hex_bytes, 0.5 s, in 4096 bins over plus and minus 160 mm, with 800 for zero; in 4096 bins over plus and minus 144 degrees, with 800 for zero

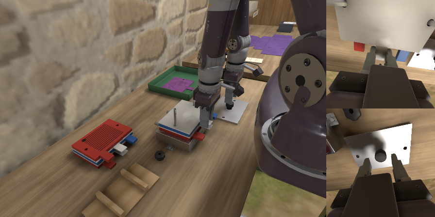R 253 437 715, 1 100 0, 55 0 84, 50. L 124 428 553, 0 100 0, 55 0 84, 25. Base. Camera 1324, -3 56 83, 100 6 0

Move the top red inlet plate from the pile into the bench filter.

8008008008008008007758098067F77FF7FF800900800800800
